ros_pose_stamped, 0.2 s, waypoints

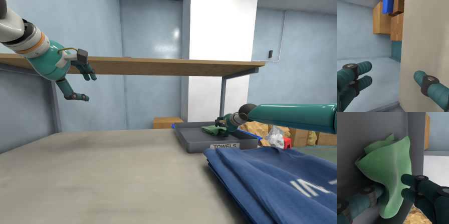R 793 -370 44, 85 -1 -53, 53 -1 85, 23, tips 0 -20 145, 12 19 147, -12 19 147. L 589 215 263, 88 -10 -46, -47 1 -88, 59, tips 0 39 145, 12 -38 146, -12 -38 147. Base. Head -6 9. Camera 194 -9 236, 98 -10 -15, -10 -99 0
right_pose: {position: {x: 0.7935, y: -0.3704, z: 0.0437}, orientation: {x: 0.622, y: 0.615, z: 0.341, w: 0.344}}
right_gripper: {position: 0.0225}
right_thumb: {thumb_x: 0.0000, thumb_y: -0.0203, thumb_z: 0.1451}
right_index: {index_x: 0.0115, index_y: 0.0194, index_z: 0.1466}
right_middle: {middle_x: -0.0115, middle_y: 0.0193, middle_z: 0.1466}
left_pose: {position: {x: 0.5894, y: 0.2149, z: 0.2632}, orientation: {x: -0.584, y: 0.625, z: -0.395, w: 0.335}}
left_gripper: {position: 0.0593}
left_thumb: {thumb_x: 0.0000, thumb_y: 0.0388, thumb_z: 0.1454}
left_index: {index_x: 0.0115, index_y: -0.0376, index_z: 0.1463}
left_middle: {middle_x: -0.0115, middle_y: -0.0375, middle_z: 0.1465}
base: {forward: 0.0000, left: 0.0000, turn_left: 0.000}
head: {pan: -0.101, tilt: 0.150}

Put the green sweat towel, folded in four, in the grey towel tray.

right_gripper: {position: 0.0378}
right_thumb: {thumb_x: 0.0000, thumb_y: -0.0284, thumb_z: 0.1457}
right_index: {index_x: 0.0115, index_y: 0.0271, index_z: 0.1467}
right_middle: {middle_x: -0.0115, middle_y: 0.0262, middle_z: 0.1471}
left_gripper: {position: 0.0598}
left_thumb: {thumb_x: 0.0000, thumb_y: 0.0391, thumb_z: 0.1454}
left_index: {index_x: 0.0115, index_y: -0.0379, index_z: 0.1464}
left_middle: {middle_x: -0.0115, middle_y: -0.0379, middle_z: 0.1465}
